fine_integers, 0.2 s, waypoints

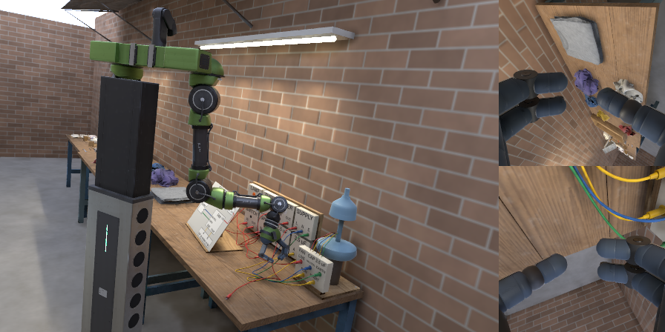R 195 -591 139, 3 -40 -92, 78 -56 27, 24, tips 0 -21 130, 12 20 130, -12 20 130. L 361 506 417, 75 -1 -66, -47 69 -55, 24, tips 0 21 130, 12 -20 131, -12 -20 130. Base. Camera -1197 -1103 808, 88 44 -19, 47 -87 13
19497,-59082,13938,24759,12020,-2132,2427,0,-2116,12964,1151,2022,13041,-1152,2020,13041,36147,50633,41717,-9160,21392,-4310,2441,0,2136,12969,1152,-2003,13052,-1152,-2026,13032,0,0,0

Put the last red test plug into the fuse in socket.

19534,-59165,13870,24758,12109,-2161,2431,0,-2122,12958,1152,2033,13033,-1151,2031,13033,36189,50517,41757,-9121,21435,-4285,2456,0,2070,12941,1152,-1963,13064,-1152,-2035,13034,14527,7316,-2025
